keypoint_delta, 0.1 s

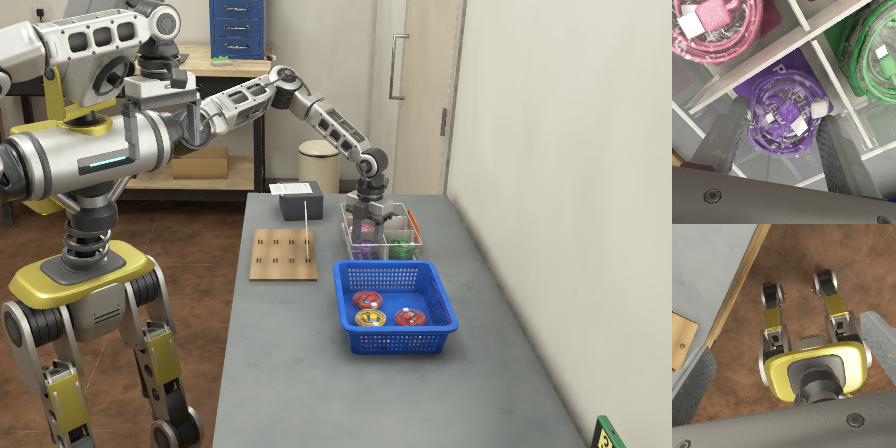R -283 385 1168, 0 100 0, -69 0 -72, 110. L 104 756 1578, -1 100 0, 77 0 -64, 52. Base. Camera 805, 1 41 91, 100 -4 0

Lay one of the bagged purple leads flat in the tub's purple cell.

R500500500 L499523500498500503505501498 B500500500
